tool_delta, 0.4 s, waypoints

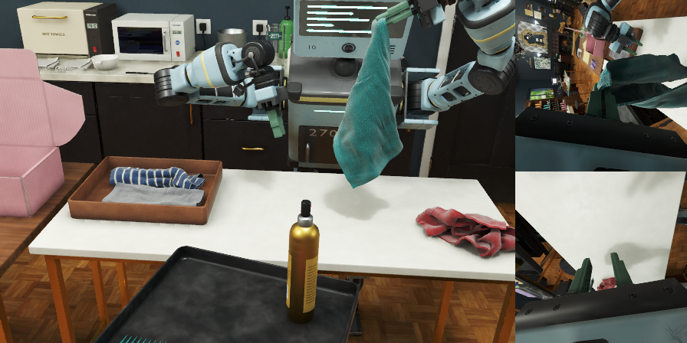R 60 476 1256, 27 93 -26, 24 20 95, 33. L 280 175 1164, -88 47 9, 47 88 -5, 3. Base. Camera 1477, 0 43 90, 100 -1 0

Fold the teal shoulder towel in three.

R460505489502472511503 L491504500500500500501 B500500500
